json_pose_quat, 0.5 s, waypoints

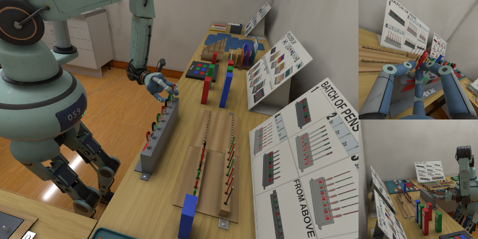R 396 138 897, 82 -58 4, -58 -82 -1, 8, tips 0 -15 147, 8 7 144, -8 7 144. Base. Camera 548 -459 1270, -15 77 -62, 97 24 6
{"arm": {"position": [0.396, 0.138, 0.897], "rotation": [0.216, 0.659, -0.212, 0.689], "gripper": 0.008, "thumb": [0.000, -0.015, 0.147], "index": [0.008, 0.007, 0.144], "middle": [-0.008, 0.007, 0.144]}, "base": [0.000, 0.000, 0.000]}

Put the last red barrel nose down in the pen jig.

{"arm": {"position": [0.396, 0.137, 0.897], "rotation": [0.214, 0.661, -0.213, 0.687], "gripper": 0.026, "thumb": [0.000, -0.019, 0.147], "index": [0.017, 0.009, 0.146], "middle": [-0.021, 0.011, 0.147]}}
